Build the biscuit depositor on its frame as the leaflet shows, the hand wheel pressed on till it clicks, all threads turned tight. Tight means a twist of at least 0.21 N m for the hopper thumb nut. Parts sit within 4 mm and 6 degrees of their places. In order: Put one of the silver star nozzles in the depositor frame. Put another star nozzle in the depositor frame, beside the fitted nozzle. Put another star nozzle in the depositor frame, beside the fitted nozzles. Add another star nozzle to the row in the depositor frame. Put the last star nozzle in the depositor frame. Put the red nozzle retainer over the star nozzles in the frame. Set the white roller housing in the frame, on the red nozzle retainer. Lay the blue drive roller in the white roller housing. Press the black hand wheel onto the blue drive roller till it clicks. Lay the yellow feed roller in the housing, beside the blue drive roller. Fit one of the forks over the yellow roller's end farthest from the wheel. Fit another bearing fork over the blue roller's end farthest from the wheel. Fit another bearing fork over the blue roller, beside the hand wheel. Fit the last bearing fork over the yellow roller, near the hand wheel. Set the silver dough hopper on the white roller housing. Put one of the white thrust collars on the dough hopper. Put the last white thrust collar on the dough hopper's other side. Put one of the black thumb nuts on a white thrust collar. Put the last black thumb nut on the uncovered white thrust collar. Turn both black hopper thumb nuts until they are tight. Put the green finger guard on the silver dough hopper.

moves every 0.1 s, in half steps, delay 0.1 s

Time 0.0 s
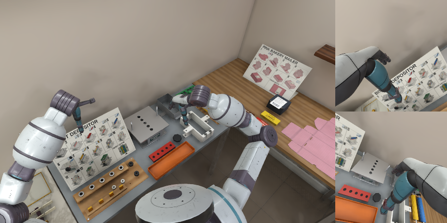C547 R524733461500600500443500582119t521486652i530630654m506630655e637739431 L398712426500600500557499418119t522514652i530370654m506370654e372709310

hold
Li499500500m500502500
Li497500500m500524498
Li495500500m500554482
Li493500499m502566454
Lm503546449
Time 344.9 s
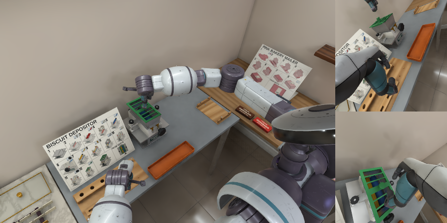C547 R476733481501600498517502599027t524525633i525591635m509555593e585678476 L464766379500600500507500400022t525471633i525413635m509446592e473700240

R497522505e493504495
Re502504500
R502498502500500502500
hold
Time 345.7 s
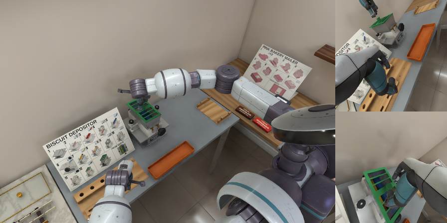C547 R473739481500600499521501598025t524527633i525589635m509555593e582679474 L464766379500600500507500400022t525471633i525413635m509446592e473700240

R502534500
R500528500
R500526500
hold
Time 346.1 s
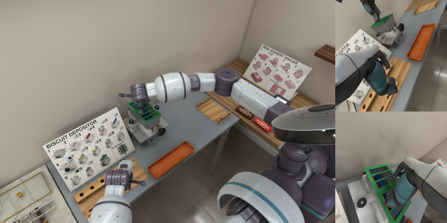C547 R473745481500600499520501598025t524527633i525589635m509555593e582682473 L464766379500600500507500400022t525471633i525413635m509446592e473700240

R500506500
hold
hold
hold
hold
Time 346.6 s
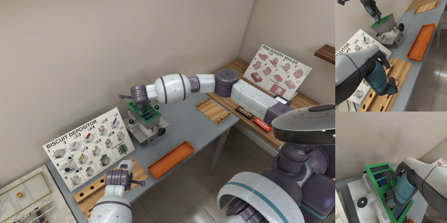C547 R473747481500600499520501598025t524527633i525589635m509555593e582683473 L464766379500600500507500400022t525471633i525413635m509446592e473700240

Rt500503500i500496500
Rt500505500i501495500
Ri501495500
Rt500503500i501495500
Rt500502500i500495500
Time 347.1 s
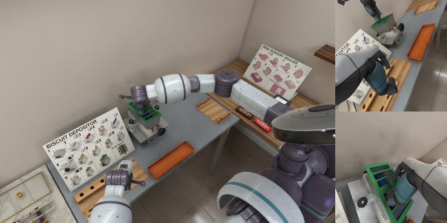C547 R473747481500600499520501598018t524531633i526584635m509555593e582683473 L464766379500600500507500400022t525471633i525413635m509446592e473700240

Rt500502500i500495500
Rt500503500i500495500
Rt500503500i500501500
Rt500501500i500502500
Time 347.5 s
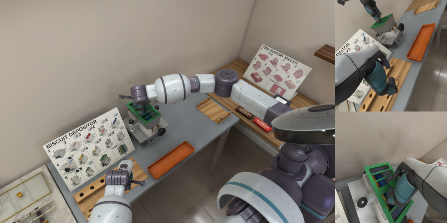C547 R473747481500600499520501598012t524534633i526579636m509555593e582683473 L464766379500600500507500400022t525471633i525413635m509446592e473700240

Rt500502499i501495498m500499499
Rt501506497i502489496m500499496
Rt501511495i502487494
Ri502490496m500500496
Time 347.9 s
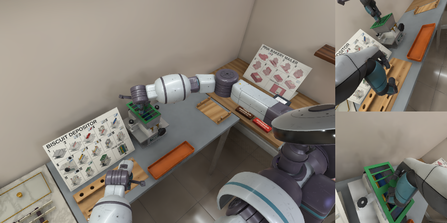C547 R473747481500600499520501598008t524536632i527576634m509554589e582683473 L464766379500600500507500400022t525471633i525413635m509446592e473700240

Rt501512496i502490496m500500496
R500494500m500500496
R502488502i501490497m500500496
R505484503m500500496e505484505
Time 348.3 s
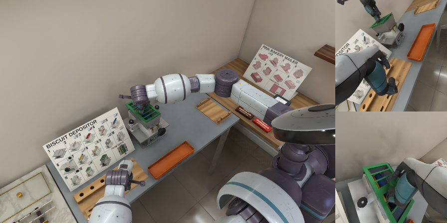C547 R473747481500600499520501598006t524538632i527575634m509554585e582683473 L464766379500600500507500400022t525471633i525413635m509446592e473700240

R507488507t502510496m500500496
R507492509
Rm500501497
hold
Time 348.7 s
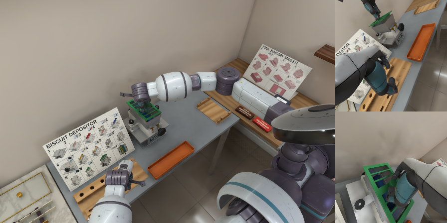C547 R474744482500600499521501598006t524538632i527574635m509554581e583681475 L464766379500600500507500400022t525471633i525413635m509446592e473700240

hold
hold
hold
hold
R502500498
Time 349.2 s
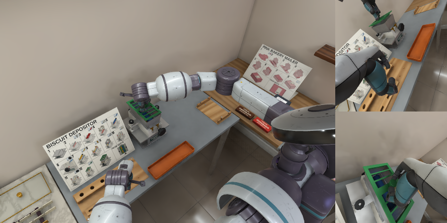C547 R474744482500600499520501598006t524538632i527574635m509555579e583681475 L464766379500600500507500400022t525471633i525413635m509446592e473700240

hold
hold
hold
R500502502506500499500
R503504506510500497500
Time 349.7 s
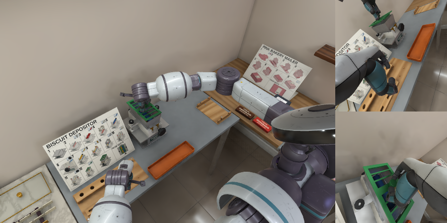C547 R475745482500600499521501598006t524538632i527574635m509555579e583681474 L464766379500600500507500400022t525471633i525413635m509446592e473700240

R503506506510500497500
R503504504510500497500
R500504502
hold
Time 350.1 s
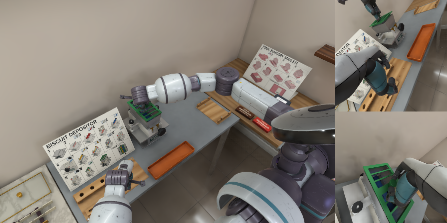C547 R475746483502600506520494598006t524538632i527574635m509555579e582681474 L464766379500600500507500400022t525471633i525413635m509446592e473700240

hold
hold
R502502500
R504504499
R504508499
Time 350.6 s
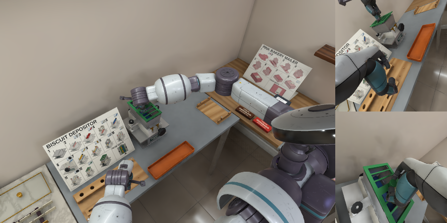C547 R475746484502600507520493598006t524538632i527574635m509555579e582681474 L464766379500600500507500400022t525471633i525413635m509446592e473700240

R502508500
R500510500
R500510500
hold
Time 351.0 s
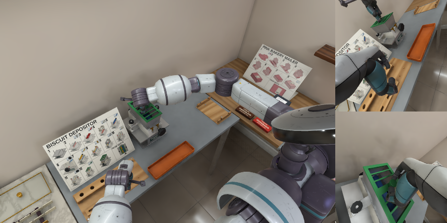C547 R476748484502600507520493598006t524538632i527574635m509555579e582682474 L464766379500600500507500400022t525471633i525413635m509446592e473700240

hold
Rt501508497i501493497m500501500
Rt500503499i500497499m500501500
Rt500499500i500501500m500499500
Rm500499500
Rt500499500
Rt500499500i500501500
Rt500497500i500503500
Rt500493501i499509500m500500504
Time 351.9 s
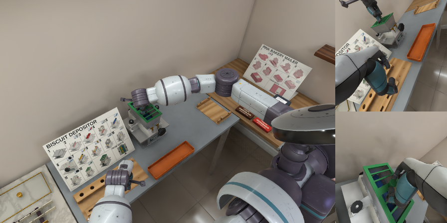C547 R476749484502600507520493598009t524536633i527577635m509555579e582683474 L464766379500600500507500400022t525471633i525413635m509446592e473700240

Rt500490501i498511500m500500507
Rt500490503i498512500m500498509
Rt499491502i499507500m500500509
Rt499493502
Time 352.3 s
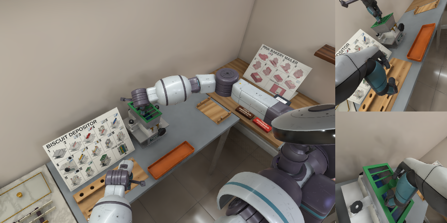C547 R476748484502600507520493598027t524525634i525591635m509553589e582683474 L464766379500600500507500400022t525471633i525413635m509446592e473700240

R500502500500500498500t499494501m500501504
R498482500t500500499
R498464500
R500448500t501503498e502468502
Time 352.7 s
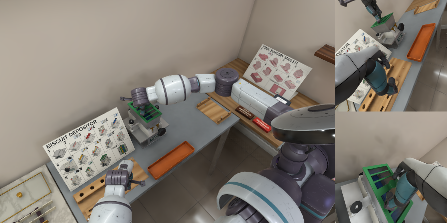C547 R475746484503600506520493598031t524521635i525591635m509554593e582682474 L464766379500600500507500400022t525471633i525413635m509446592e473700240

R506448499500498500500t500503499e507466507
R530454496500488500500e538472525
R557474492498476498500e571482545
R578486493498468500500e596484555
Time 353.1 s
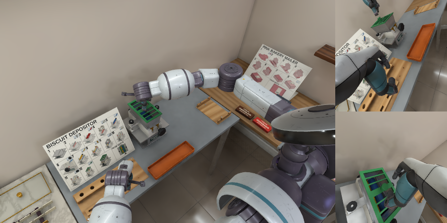C547 R480737483503600507514493599028t524524633i525591635m509554593e585676476 L464766378500600500507500400022t525471633i525413635m509446592e473700240

R588500492496464499500
R591508490496462499500
R589506488496462499500
R589510486496462499500e616496535
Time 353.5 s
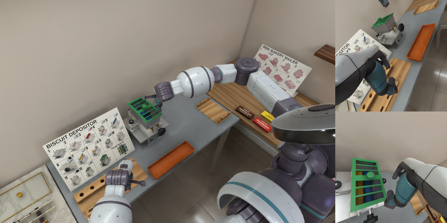C547 R498736481501600507487494599028t524525633i525591635m509554593e607674487 L464766379500600500507500400022t525471633i525413635m509446592e473700240

R589510488496462499500e617494528
R589508490496462499500e620496524
R589510490496462499500e622500518
R589508490496462499500e624500509
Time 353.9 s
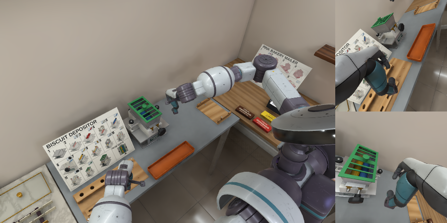C547 R517738478500600505460495592028t524525633i525591635m509554593e632673494 L464766379500600500507500400022t525471633i525413635m509446592e473700240

R589506488496462499500e626500503
R589508488496462499500e627500497
R589512488494462499500e628502489
R587506490494462499500
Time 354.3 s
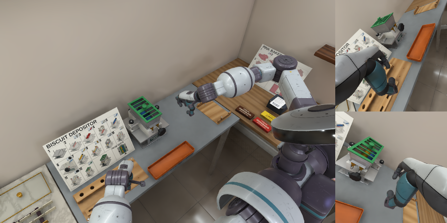C547 R538740476500600504434497575028t524525633i525591635m509554593e665673494 L464766379500600500507500400022t525471633i525413635m509446592e473700240

R587508490496462499500
R589510488496462499500
R589508488496462499500
R589508490496462501500
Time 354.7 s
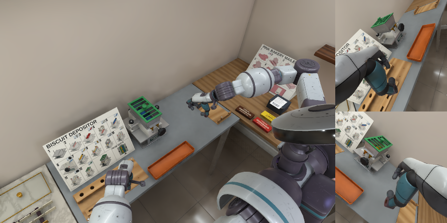C547 R557741473500600502415499553028t524525633i525591635m509554593e692674487 L464766379500600500507500400022t525471633i525413635m509446592e473700240

R585508490496462501500
R570506493496468499500
R552506495496478499500
R526504496
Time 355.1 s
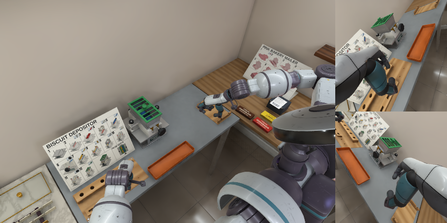C547 R572742471500600501405500533028t524525633i525591635m509554593e711674478 L465766379500600500507500400022t525471633i525413635m509446592e473700240

R508502499498496500500
hold
hold
hold
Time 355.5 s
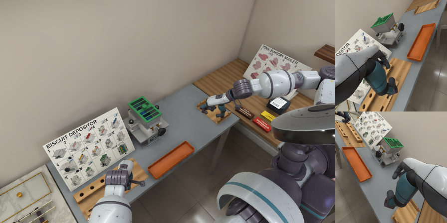C547 R573743471500600500405500531028t524525633i525591635m509554593e713674477 L464766379500600500507500400022t525471633i525413635m509446592e473700240

hold
hold
hold
hold
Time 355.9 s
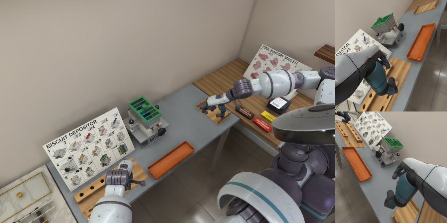C547 R573743471500600500405500531028t524525633i525591635m509554593e713674477 L464766379500600500507500400022t525471633i525413635m509446592e473700240

hold
hold
hold
hold
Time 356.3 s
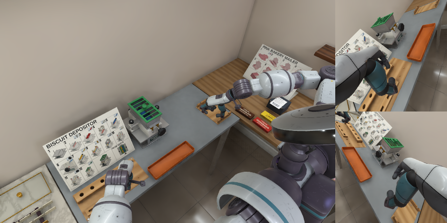C547 R573743471500600500405500531028t524525633i525591635m509554593e713674477 L464766379500600500507500400022t525471633i525413635m509446592e473700240

hold
hold
hold
hold
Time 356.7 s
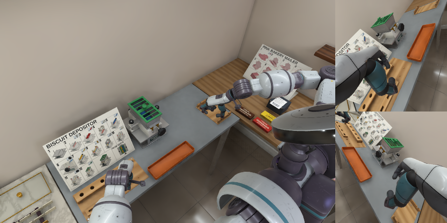C547 R573743471500600500405500531028t524525633i525591635m509554593e713674477 L464766379500600500507500400022t525471633i525413635m509446592e473700240

done
